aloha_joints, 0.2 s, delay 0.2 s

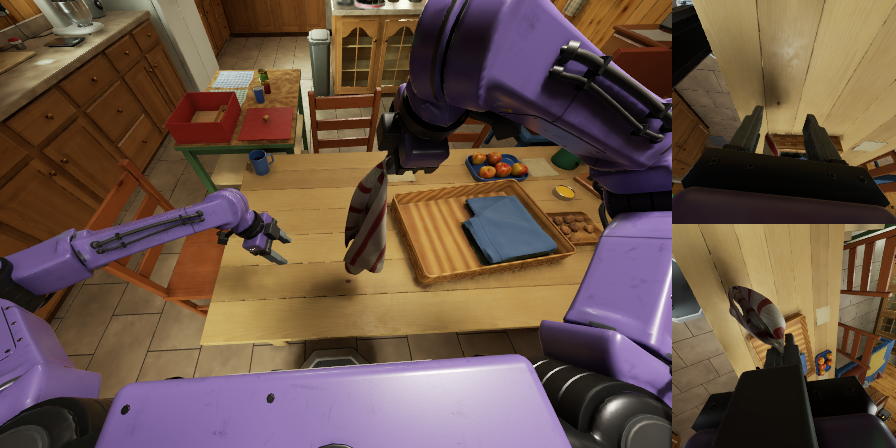R joints 109 43 113 121 -30 -140 42, 409 -120 531, 42 0 -91, 91 0 42, 6. L joints 84 59 81 117 -64 -71 -23, 429 126 216, -3 -41 -91, 99 -11 2, 57. Torso joints 838. Base. Camera 122 -5 783, 57 -4 -82, -6 -100 0
[1.470, 1.028, 1.422, 2.047, -1.111, -1.235, -0.407, 0.60, 1.905, 0.749, 1.981, 2.115, -0.522, -2.437, 0.733, 0.06, 0.838, 0.000, 0.000, 0.000]

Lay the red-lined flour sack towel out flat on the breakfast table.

[1.279, 1.109, 1.523, 2.072, -1.017, -0.957, -0.683, 0.60, 1.901, 0.750, 1.981, 2.118, -0.525, -2.436, 0.733, 0.04, 0.840, 0.000, 0.000, 0.000]
